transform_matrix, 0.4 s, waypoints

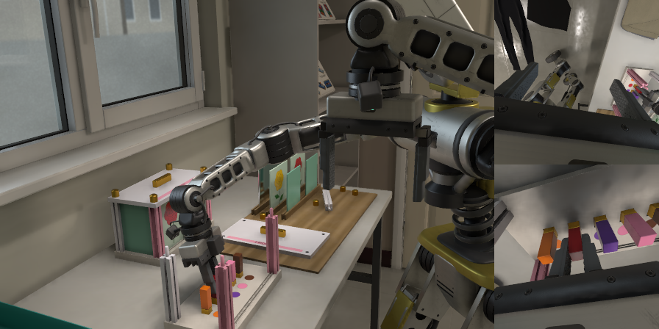R 534 -115 64, -21 16 -97, -62 -79 1, 17. L 380 301 413, 0 0 -100, 71 -71 0, 110. Base. Camera 686 859 626, -23 -93 -28, -97 25 -4
right matrix: 0.759 -0.617 -0.206 0.534 -0.598 -0.787 0.155 -0.115 -0.258 0.006 -0.966 0.064; gripper: 0.017
left matrix: 0.705 0.709 -0.003 0.380 0.709 -0.705 0.001 0.301 -0.001 -0.003 -1.000 0.413; gripper: 0.110
base: 0.000 0.000 0.000

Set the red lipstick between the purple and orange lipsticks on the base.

right matrix: 0.759 -0.618 -0.206 0.534 -0.598 -0.787 0.155 -0.115 -0.258 0.006 -0.966 0.062; gripper: 0.032
left matrix: 0.706 0.709 -0.003 0.380 0.709 -0.706 0.001 0.301 -0.001 -0.003 -1.000 0.413
